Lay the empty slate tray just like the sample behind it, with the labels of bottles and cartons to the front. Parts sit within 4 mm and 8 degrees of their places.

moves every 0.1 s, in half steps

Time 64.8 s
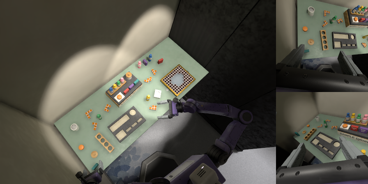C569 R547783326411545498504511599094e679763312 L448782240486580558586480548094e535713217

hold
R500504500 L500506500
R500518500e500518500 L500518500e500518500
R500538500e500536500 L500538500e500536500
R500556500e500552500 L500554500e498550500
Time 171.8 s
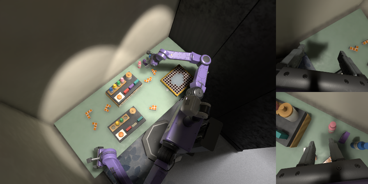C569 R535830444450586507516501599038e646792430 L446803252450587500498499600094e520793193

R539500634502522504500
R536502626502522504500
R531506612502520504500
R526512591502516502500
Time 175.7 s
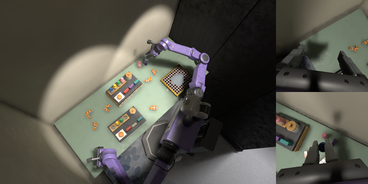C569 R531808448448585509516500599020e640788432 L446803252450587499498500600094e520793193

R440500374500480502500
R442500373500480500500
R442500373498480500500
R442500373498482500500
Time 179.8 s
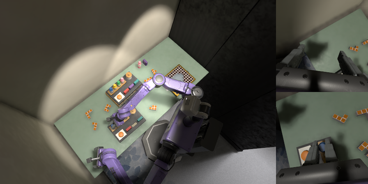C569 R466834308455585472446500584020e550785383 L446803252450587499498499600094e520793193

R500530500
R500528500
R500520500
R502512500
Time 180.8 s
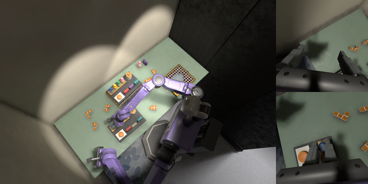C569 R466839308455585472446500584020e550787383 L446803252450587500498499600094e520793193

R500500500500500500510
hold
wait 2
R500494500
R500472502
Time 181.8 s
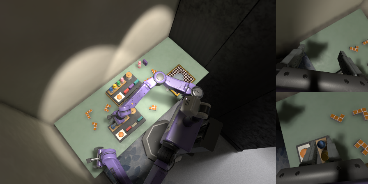C569 R468829313454585473448500585030e552782388 L446803252450587500498499600094e520793193

R542464618500512498508
R544480625500512498500
R546492627500512498500
R546498627500512498500e570506592
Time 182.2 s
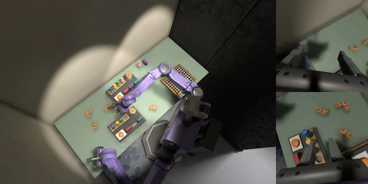C569 R475824334452585476454500589038e562779404 L446803252450587500498499600094e520793193

R546500627500514498500
R546502627500514498500
R546502629502512498500
R546502629502512498500
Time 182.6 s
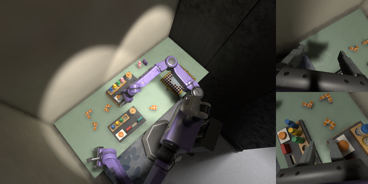C569 R483824355451585479461500592038e575780418 L446803252450587500498499600094e520793193

R546502629502512498500
R546502627500514498500
R546502627500514498500
R546502627500512498500
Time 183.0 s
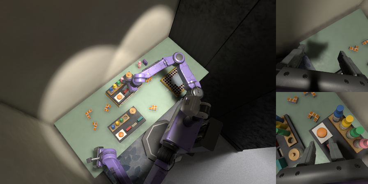C569 R490824377450585483468500595038e591781428 L446803252450587500498499600094e520793193

R546502627502512498500
R546502627502512498500
R546500625500512498500
R546500625500512500500
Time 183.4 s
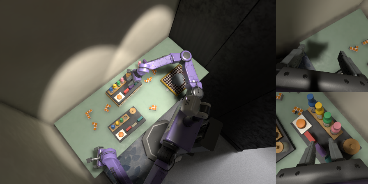C569 R498824399450585487475500597038e605783433 L446803252450587500498499600094e520793193

R546500625500514500500
R546500627502514500500e565518508
R546500627500514498500
R544502627500512498500
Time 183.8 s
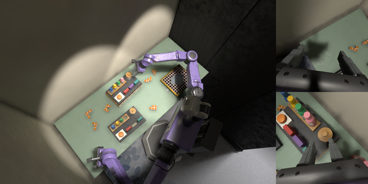C569 R506824420449585491483500598038e617786434 L446803252450587500498499600094e520793193

R544506625500512498500
R544512623502512500500
R544520617502512500500
R539528604500512500500
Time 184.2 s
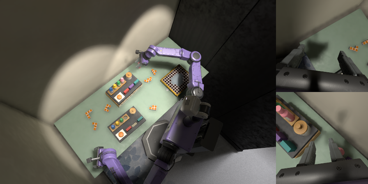C569 R514826441449586494489500599038e625788434 L446803252450587500498499600094e520793193

R532534586500510498500
R522538563500508498500
R515538539
R507526520502504500500
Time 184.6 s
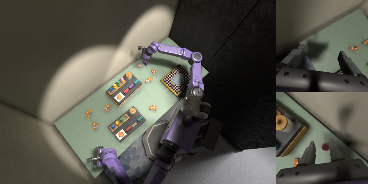C569 R518832453449586496494501600038e627789434 L446803252450587499498499600094e520793193

R503512508
hold
hold
R500518500500500500497
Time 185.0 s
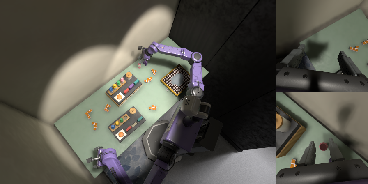C569 R519833455449586498495500600038e628790434 L446803252450587500498499600094e520793193

R500534500
R500542500500500500497
R500538500
R500524500500500500497
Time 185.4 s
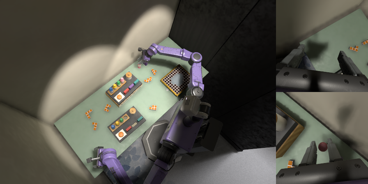C569 R519839455449586498495500600032e628791434 L446803252450587499498500600094e520793193

hold
hold
R500500500500500500497
hold
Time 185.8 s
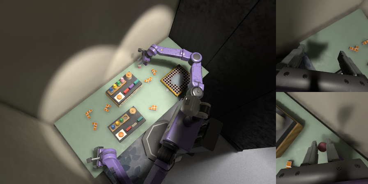C569 R519841455449586498495500600026e628791434 L446803252450587499498499600094e520793193

R500500500500500500497
hold
R500498498500500500497
hold
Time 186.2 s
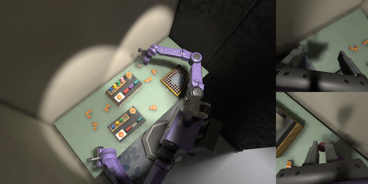C569 R519841455449586498495500600021e628791434 L446803252450587499498500600094e520793193

R500498500500500500497
hold
R500496500
R500476498500500500497
R500450496500498500500
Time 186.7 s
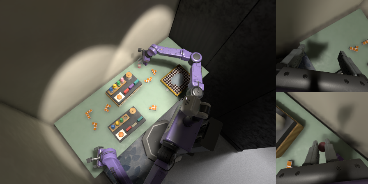C569 R519840454449586498495500600020e628791434 L446803252450587499498500600094e520793193

R497418484500496500500
R494396470500494500500
R489388451500494500500
R486390435500492500500
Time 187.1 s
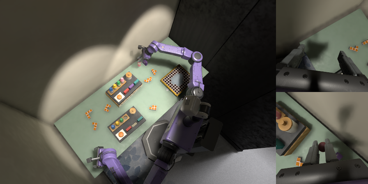C569 R518824450449586496493500600020e627787434 L446803252450587499498500600094e520793193

R480400415500492500500
R478412401500492500500e474478500
R475426391500492500500
R472440384500492500500
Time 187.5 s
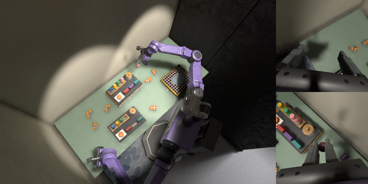C569 R514808435449586494488500599020e623783434 L446803252450587499498500600094e520793193

R472456378500492500500
R472470374498492500500
R472482370498492500500
R469492368500492500500
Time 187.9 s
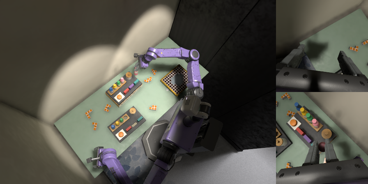C569 R509802413450586492484500599020e616779433 L446803252450587499498500600094e520793193

R469498368500492500500
R469500368500492500500
R471500368498492500500
R471498368500492500500
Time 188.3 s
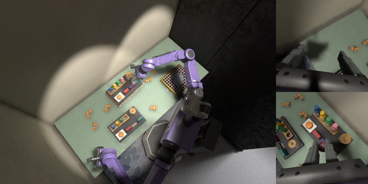C569 R504802391450586489479500598020e605775431 L446803252450587499498500600094e520793193

R472498370500492502500
R469498368500492502500
R469502368498492500500
R469504368498492500500e415486451
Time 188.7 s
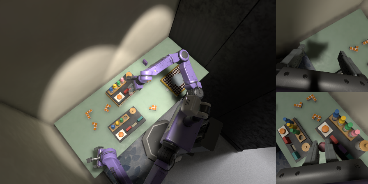C569 R498802368451586487475500597020e591770425 L446803252450587499498500600094e520793193

R472514370498492500500e414492447
R472526374500492500500e416498443
R474544379500492502500
R475562389500494502500
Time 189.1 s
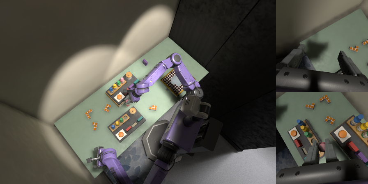C569 R493806346452586485470500596020e577769415 L446803252450587499498500600094e520793193

R480580403498494500500
R483592423498494500500
R489592447498494500500
R492584466500494502500
